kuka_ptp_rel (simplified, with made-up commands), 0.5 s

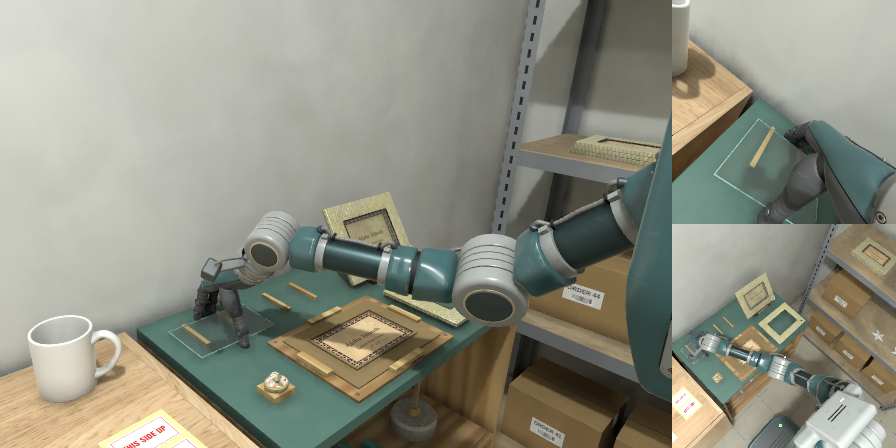R joints 45 2 -34 55 8 -57 29, 717 -12 791, 4 2 -100, 100 3 4, 96, tips 15 -17 121, 21 106 124, 4 106 125, -12 106 121, -27 96 107. Torso joints 711. Base. Camera 55 446 1273, 63 -70 -34, -73 -68 5

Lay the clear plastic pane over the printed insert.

PTP_REL {A1 0.02, A2 -0.01, A3 0.00, A4 -0.07, A5 0.01, A6 0.04, A7 -0.01}
GRIP(86.5)
SET_thumb({thumb_x -0.1, thumb_y -0.6, thumb_z -0.1})
SET_index({index_x -0.1, index_y -3.5, index_z 0.5})
SET_middle({middle_x 0.1, middle_y -7.1, middle_z 0.4})
SET_ring({ring_x 0.1, ring_y -0.9, ring_z -0.3})
SET_little({little_x 0.4, little_y -10.4, little_z 1.3})
